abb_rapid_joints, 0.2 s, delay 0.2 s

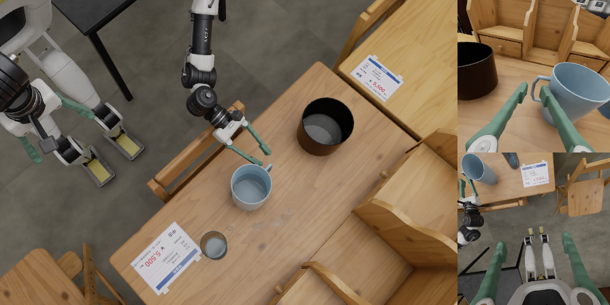R joints 156 7 -99 105 -75 39 -170, 433 -23 500, 0 0 -100, 0 -100 0, 124. L joints 71 44 -96 90 38 -49 -111, 710 340 123, 91 12 -39, 12 -99 -1, 28. Torso joints 485. Camera 882 36 1278, -21 20 -96, 70 71 -1
T_ROB_R: MoveAbsJ [156.1,6.9,-98.7,105.0,-74.8,38.6,-169.8], vmax, fine, tool0;
T_ROB_R: g_MoveTo 124.0;
T_ROB_L: MoveAbsJ [71.3,43.9,-95.8,89.9,37.7,-48.5,-110.6], vmax, fine, tool0;
T_ROB_L: g_MoveTo 28.0;
Set_torso [485.3];

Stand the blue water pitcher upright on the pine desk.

T_ROB_L: MoveAbsJ [70.8,45.1,-97.1,93.5,41.8,-50.0,-113.8], vmax, fine, tool0;
